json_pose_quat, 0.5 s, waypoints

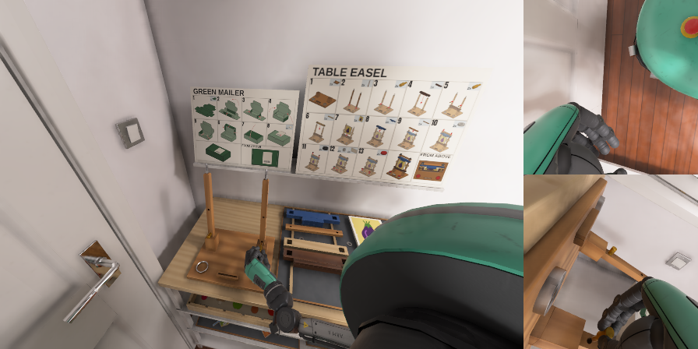R 392 -276 883, 71 -68 -16, 70 69 17, 4, tips 15 36 123, 23 53 125, 5 57 125, -10 43 56, -22 41 51. L 4 360 482, -68 16 -72, -73 -9 67, 25, tips 15 -27 124, 21 -67 126, 4 -66 125, -12 -68 122, -27 -70 109. Base. Head -36 31. Camera 83 -53 1451, 68 -50 -53, -59 -81 1
{"right": {"position": [0.392, -0.276, 0.883], "rotation": [0.619, 0.344, 0.681, -0.189], "gripper": 0.004, "thumb": [0.015, 0.036, 0.123], "index": [0.023, 0.053, 0.125], "middle": [0.005, 0.057, 0.125], "ring": [-0.010, 0.043, 0.056], "little": [-0.022, 0.041, 0.051]}, "left": {"position": [0.004, 0.360, 0.482], "rotation": [0.192, 0.664, -0.646, -0.324], "gripper": 0.025, "thumb": [0.015, -0.027, 0.124], "index": [0.021, -0.067, 0.126], "middle": [0.004, -0.066, 0.125], "ring": [-0.012, -0.068, 0.122], "little": [-0.027, -0.070, 0.109]}, "base": [0.000, 0.000, 0.000], "head": [-0.627, 0.542]}

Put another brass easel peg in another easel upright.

{"right": {"position": [0.395, -0.282, 0.880], "rotation": [0.622, 0.343, 0.679, -0.184], "gripper": 0.000, "thumb": [0.014, 0.049, 0.118], "index": [0.022, 0.046, 0.122], "middle": [0.005, 0.047, 0.121], "ring": [-0.010, 0.044, 0.056], "little": [-0.021, 0.041, 0.052]}, "left": {"thumb": [0.015, -0.026, 0.124], "index": [0.021, -0.067, 0.125]}, "head": [-0.625, 0.542]}
